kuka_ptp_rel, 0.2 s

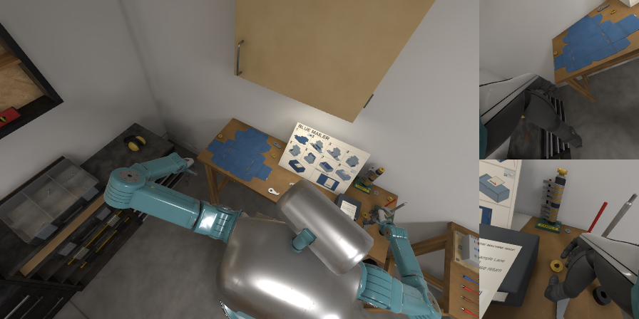R joints 13 57 -23 87 53 -33 45, 502 -417 39, 17 40 -90, 91 -40 -1, 27, tips 16 18 107, 16 76 108, 6 43 74. L joints 32 121 -64 122 78 -26 38, 285 526 192, -17 -4 -98, -95 -26 17, 96, tips 15 12 123, 21 -106 124, 4 -106 125. Torso joints 374. Base. Camera -151 118 1149, 54 18 -82, 37 -93 4

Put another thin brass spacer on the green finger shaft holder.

R: PTP_REL {A1 1.13, A2 -0.84, A3 -0.69, A4 -1.66, A5 0.58, A6 0.27, A7 -1.34}
R: GRIP(26.7)
